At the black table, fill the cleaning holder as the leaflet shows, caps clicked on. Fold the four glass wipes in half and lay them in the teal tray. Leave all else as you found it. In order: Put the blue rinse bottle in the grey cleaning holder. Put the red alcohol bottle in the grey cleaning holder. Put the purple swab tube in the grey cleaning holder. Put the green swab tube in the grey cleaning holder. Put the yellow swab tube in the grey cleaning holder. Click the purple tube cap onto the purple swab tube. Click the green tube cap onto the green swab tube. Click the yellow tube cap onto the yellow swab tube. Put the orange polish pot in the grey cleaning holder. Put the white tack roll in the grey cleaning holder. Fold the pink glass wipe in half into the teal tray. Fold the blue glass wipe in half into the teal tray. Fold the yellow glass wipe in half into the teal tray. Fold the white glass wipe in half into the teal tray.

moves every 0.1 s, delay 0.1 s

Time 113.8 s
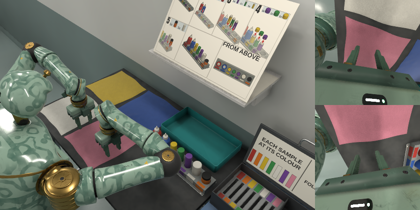C541 R457720431501600500573499569045e511675382 L420720469500600500572500569046e364652512

B514530484
B512524486
B509519489
B506514492
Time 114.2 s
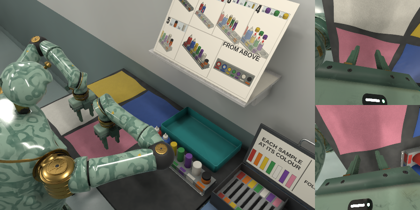C541 R455721440501600500576499565045e505675390 L420720480500600500576500565046e367652528

B503508496
hold
hold
hold
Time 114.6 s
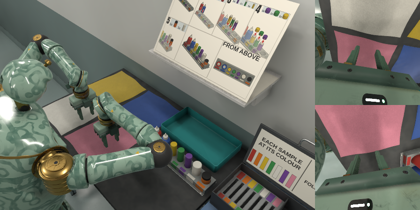C541 R454720441501600500577499564045e504675391 L419720481500600500576500565046e367652530

hold
R500502500 L500502500
R500505499 L500505499
R500509499 L500509498
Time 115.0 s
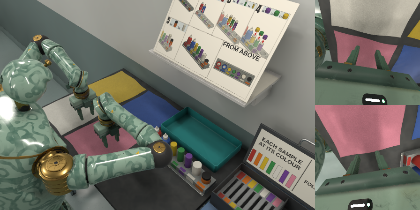C541 R454722441501600500577499564045e504676390 L420721481500600500576500565046e367653531

R500513499 L500513498
R501517498 L501517498
R501519498 L502519498
R501519498 L502520498
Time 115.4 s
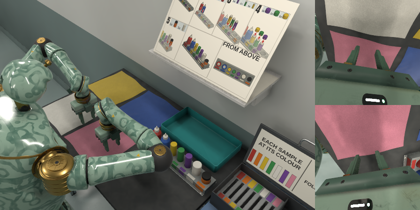C541 R455729441501600500577499564045e504680389 L420729481500600500576500565046e370658531

R500519498 L501520498
R500517499 L500518499
R500514500 L499515499
R500511500 L499510499
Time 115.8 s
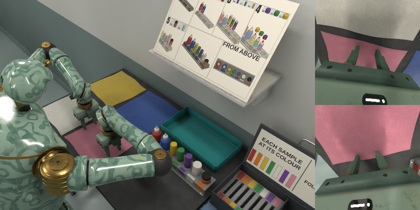C541 R455736440501600500577499564045e504683388 L420736480500600500576500565046e371663531

R500506500 L500506500
R500502500 L500504500
hold
hold
L500503500
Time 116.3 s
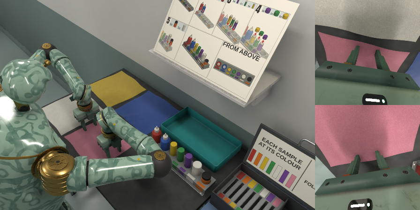C541 R455738440501600500577499564045e504685388 L420738480500600500576500565046e372664531

R500501500500499500495 L500502500500500500494
L500501500
hold
hold
R500501499500500500494 L500501500500500500495
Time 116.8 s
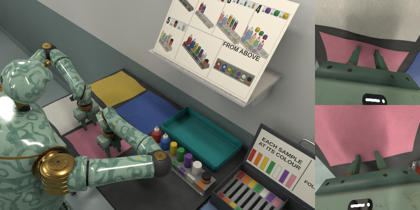C541 R455738440501600500576499565040e504685388 L421738480500600500576500565040e372664531

hold
hold
R500501500500500500495 L500501500500500500494
hold
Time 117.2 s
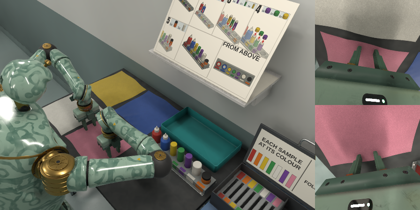C541 R455738440501600500576499565035e504685388 L421738480500600500576500565036e372664531

R500501500500500500495 L500501500500500500495
hold
R500501499500500500494 L499501499500500500494
hold
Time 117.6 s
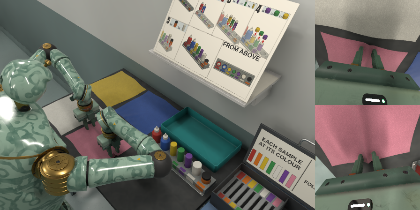C541 R455738440501600500576499565026e504685388 L421737480500600500576500565026e372664531

hold
R499501500500500500494 L499502499500500500495
hold
hold
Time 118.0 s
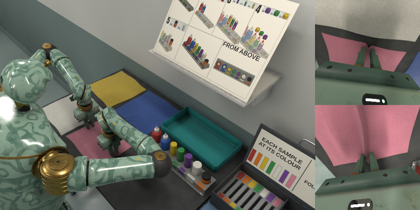C541 R455738440501600500576499565014e504685388 L421737480500600501576499565016e372664531

R500501500500500500495 L499502500499500500494
hold
hold
R500501499500500500497 L499502500500500501497
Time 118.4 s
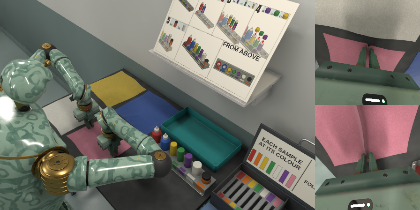C541 R455738440501600500576499565009e504685388 L421737480501600500576500565010e371664532

hold
R500501500500500500504 L499502500500500500503
hold
R499501500500500500495 L499501500500500501495
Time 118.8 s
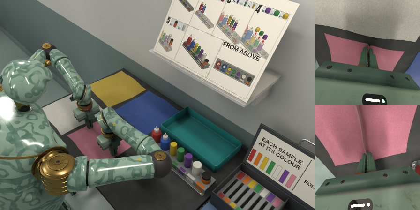C541 R455738440501600501576499565004e504685388 L421738480501600500576500565005e372664532

hold
L499502500500500500500
hold
hold
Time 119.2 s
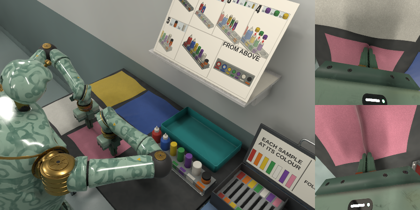C541 R455738440501600501576499565002e504685388 L421737480500600500576500565002e372664531

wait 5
R500499500 L499499500
R500495499 L499495500
R499488499 L500489500
R499483499 L500483499
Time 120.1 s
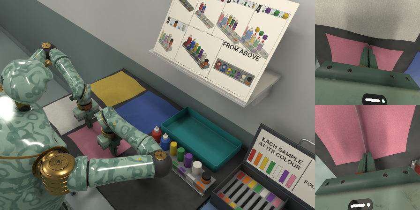C541 R455735440501600501576499565002e504684388 L421735480500600500576500565002e371663531

R499479500 L499479499
R500477500 L499477500
R500476499 L500475500
R499475499 L500475500
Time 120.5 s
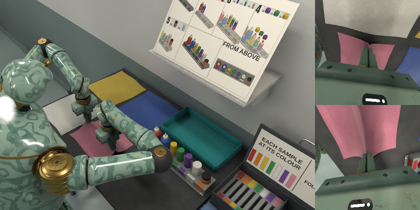C541 R455725440501600501576499565002e505678389 L420725480500600500576500565002e369655530

R499475500 L500476500
R499476500 L500476500
R500476499 L500476499
R500476499 L500476499
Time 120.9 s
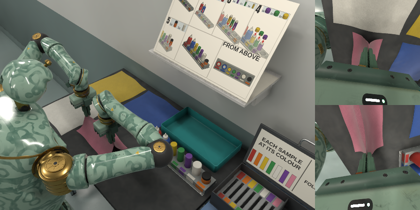C541 R455715440501600501576499565002e504671389 L421714480500600500576500565002e367648529

R499478499 L499478499
R499482500e499492502 L499481500
R500487500 L500487500
R500493500 L500493500
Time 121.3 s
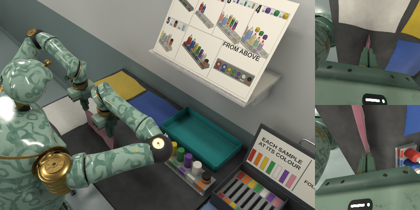C541 R455707440501600501576499564002e504667390 L420707480500600500576500565002e365644528

R499496500 L500496500
hold
hold
R500500499
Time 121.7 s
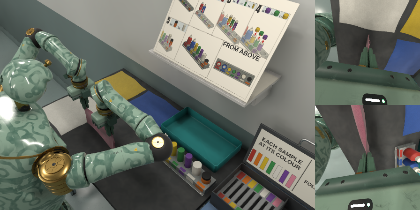C541 R454706440501600501576499564002e504666390 L421705480500600500576500565002e365643527

hold
hold
hold
hold
